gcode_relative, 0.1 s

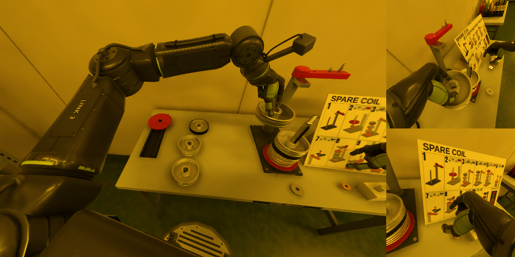R 477 -422 135, 27 31 -91, 88 -47 10, 29, tips 15 16 124, 15 77 126, 6 43 74, -10 41 66, -22 40 59. L 488 -125 267, -22 -37 -90, -86 50 1, 16, tips 15 -27 124, 14 -71 125, 7 -45 63, -10 -43 56, -22 -42 51. Base. Head 17 45. Camera 99 22 515, 67 21 -71, 30 -95 0

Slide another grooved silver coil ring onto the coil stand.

T1 G91 G1 X0.0 Y0.0 Z0.0 A0.0 B0.0 C0.0 S28.7
T2 G91 G1 X14.1 Y-13.3 Z9.9 A-0.1 B-0.2 C-0.7 S0.7
